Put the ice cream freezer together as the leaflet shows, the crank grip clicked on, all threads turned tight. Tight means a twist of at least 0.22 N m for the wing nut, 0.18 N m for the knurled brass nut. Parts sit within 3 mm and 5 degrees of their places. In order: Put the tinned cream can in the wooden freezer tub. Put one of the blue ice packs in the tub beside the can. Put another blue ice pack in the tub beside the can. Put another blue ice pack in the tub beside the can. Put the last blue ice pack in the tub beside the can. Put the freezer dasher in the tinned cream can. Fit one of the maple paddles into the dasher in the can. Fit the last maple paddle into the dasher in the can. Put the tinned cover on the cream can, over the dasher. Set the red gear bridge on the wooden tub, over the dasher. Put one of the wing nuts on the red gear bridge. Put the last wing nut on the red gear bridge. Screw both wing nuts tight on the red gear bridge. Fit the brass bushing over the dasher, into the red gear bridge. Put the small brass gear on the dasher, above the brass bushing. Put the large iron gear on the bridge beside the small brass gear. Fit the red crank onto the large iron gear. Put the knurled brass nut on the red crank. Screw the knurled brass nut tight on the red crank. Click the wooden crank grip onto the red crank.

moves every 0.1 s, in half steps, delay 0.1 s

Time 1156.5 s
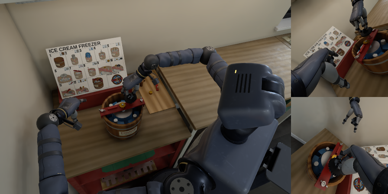C551 R495693410499600500408499462000t519545621i525552624m499562627r490543556l478542551e591650447 L436688380508594533477534409068t515510623i515397624m506457575r490459566l478460559e455652270

hold
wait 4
R501508504
R501498504
R501496502
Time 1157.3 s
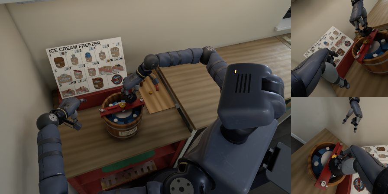C551 R495693410499600500408499462000t519544621i525552624m499562627r490543556l478542551e591649447 L436688380508594533477534409068t515510623i515397624m506457575r490459566l478460559e455652270

hold
hold
hold
hold
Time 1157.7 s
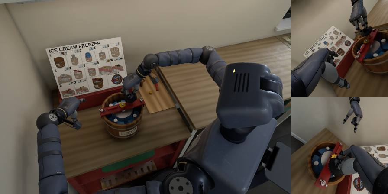C551 R495693411500600500408500462000t519544621i525552624m499562627r490543556l478542551e591649447 L436688380508594533477534409068t515510623i515397624m506457575r490459566l478460559e455652270

hold
hold
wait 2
R501502496
R500508494
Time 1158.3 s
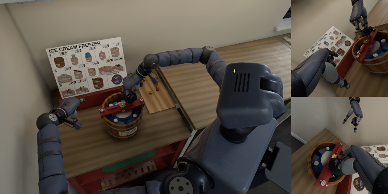C551 R495693410500600500408500462000t519544621i525552624m499562627r490543556l478542551e591649447 L436688380508594533477534409068t515510623i515397624m506457575r490459566l478460559e455652270

R501514496
R502520499
hold
R503520501
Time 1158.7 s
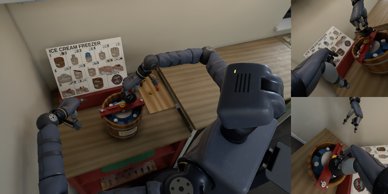C551 R494693409499600500408499462000t519545621i525552624m499562627r490543556l478542551e591650447 L436688380508594533477534409068t515510623i515397624m506457575r490459566l478460559e455652270

hold
hold
hold
hold
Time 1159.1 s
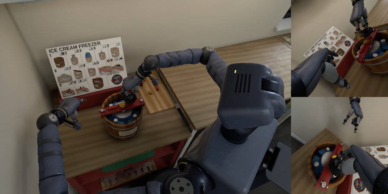C551 R494693409499600500408499462000t519545621i525552624m498562627r490543556l478542551e591650447 L436688380508594533477534409068t515510623i515397624m506457575r490459566l478460559e455652270

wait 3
R503506503
R503496503
R501492502m506478489
hold
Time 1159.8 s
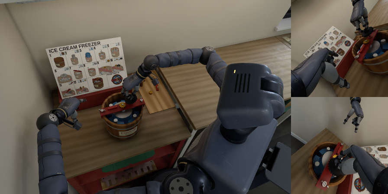C551 R495694409500600500408500461000t519545621i525552624m499562627r490543556l478542551e591650447 L436688380508594533477534409068t515510623i515397624m506457575r490459566l478460559e455652270

hold
Rt502526486i497492496m494471484
R500498500t505528485i499499500m492467482
Rt507527486i498495498m493468483
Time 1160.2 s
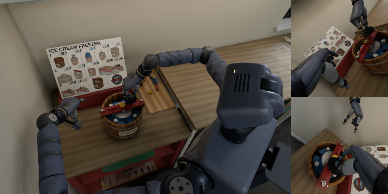C551 R495693410500600500408500462000t515542622i523545621m512567629r490543556l478542551e591649447 L436688380508594533477534409068t515510623i515397624m506457575r490459566l478460559e455652270

Rt507527486m498471485
Rt507528485i497492496m500473486
hold
R502500499t508528485m499472485
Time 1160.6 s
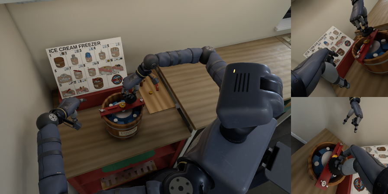C551 R495693410500600500408500462000t517541622i522548622m506565629r490543556l478542551e591649447 L436688380508594533477534409068t515510623i515397624m506457575r490459566l478460559e455652270

R503506501
R503512503
R501516502t495527486i499489495m502484492
R500516500i498484493m500500502e500500500
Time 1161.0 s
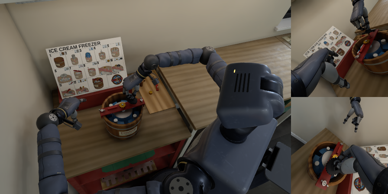C551 R495694410500600500408500462000t525547620i521554625m505542617r490543556l478542551e592650447 L436688380508594533477534409068t515510623i515397624m506457575r490459566l478460559e455652270

Ri498482492
R502502499t491494504i502495500m501511509r500497510l501497508
Rt492494504i503495500
Rm501509505
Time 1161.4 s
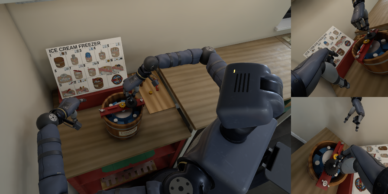C551 R495696410500600500408500462000t522548621i526556626m505543620r490542558l479541553e592650447 L436688380508594533477534409068t515510623i515397624m506457575r490459566l478460559e455652270

Rt499510496i497491496m500496498r500501501l500500501
Rt499505498i498494498m500498499r500500497l501500497
Rt499501499i499496499m500499500
Rr500500497
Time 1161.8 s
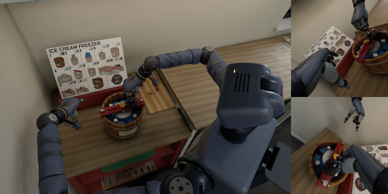C551 R495696410500600500408500462000t517545623i524553626m506548624r490540565l479539558e592650447 L436688380508594533477534409068t515510623i515397624m506457575r490459566l478460559e455652270

Rr500501498l500501498
hold
Rr499501498
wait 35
Ri500497499
hold
hold
hold
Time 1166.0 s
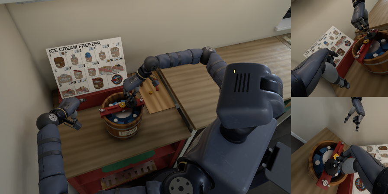C551 R495696410500600500408500462000t517543623i524552626m506548624r490541560l479540555e592650447 L436688380508594533477534409068t515510623i515397624m506457575r490459566l478460559e455652270

Ri499497499
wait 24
R500500500500484500500t499501500i499498499m500501500r500500501
R499500503500468500500t499494501i500505500m501508501r500500502l500500502
R499502503500462500500t498484501i501514500m501518501r500499503l500500504
R498502501500462500500t499480501i499517500m500521501r500498503l500499504
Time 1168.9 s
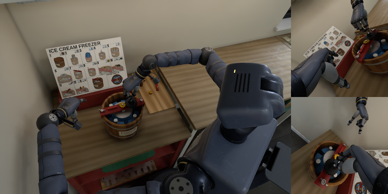C551 R495696410500600500414500448000t516540624i524554626m506553625r490541562l479540556e591651447 L436688380508594533477534409068t515510623i515397624m506457575r490459566l478460559e455652270

R498502501500462500500i499515499m500515500r500499503
R499500503500464500500
R501500502500478500500i500503500
R500504500r500501501
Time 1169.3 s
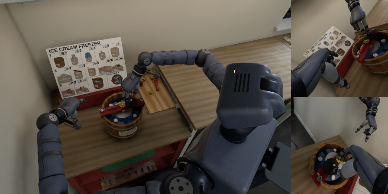C551 R495696411500600500431500428033t515523625i523571625m506571625r490539565l478539559e587653446 L436688380508594533477534409068t515510623i515397624m506457575r490459566l478460559e455652270

R500514500
R500524500
R500528500
R500528500
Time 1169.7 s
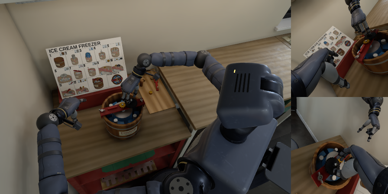C551 R495700411500600500432500427034t515522625i524571626m506571625r490540566l479539559e586655445 L436688380508594533477534409068t515510623i515397624m506457575r490459566l478460559e455652270

R502524499
R502518499
R500510500
hold
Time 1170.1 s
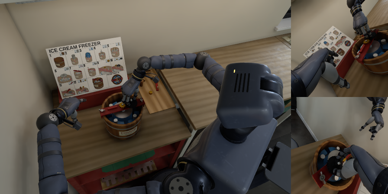C551 R495705411500600500432500427034t515522625i524571626m506571625r490540566l479539559e587657445 L436688380508594533477534409068t515510623i515397624m506457575r490459566l478460559e455652270

hold
Rt500506500i500495500m500496500
Ri500494500
Rt500506500i500494500m500496501
Rt500505500i500494500m500495501
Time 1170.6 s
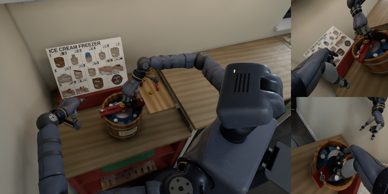C551 R495705411500600500432500427027t515526625i524567626m506568625r490540566l479539559e586657445 L436688380508594533477534409068t515510623i515397624m506457575r490459566l478460559e455652270

Rt500501500i500499500m500495500
hold
Rt500508498i499495499
Rt501514496i499492498m500496498r500500497l501501498
